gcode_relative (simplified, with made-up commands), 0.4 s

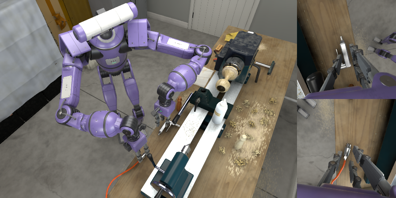R 653 16 51, 15 9 -99, 85 50 17, 30. L 512 192 55, 10 -7 -99, -78 -63 -3, 31. Camera 1079 -8 1050, -60 13 -79, 28 96 -6

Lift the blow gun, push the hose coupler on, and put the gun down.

T1 G91 G1 X1.0 Y0.2 Z-1.2 A0.0 B0.0 C0.5 S30.2
T2 G91 G1 X0.9 Y0.4 Z-1.9 A0.0 B0.0 C0.2 S30.9
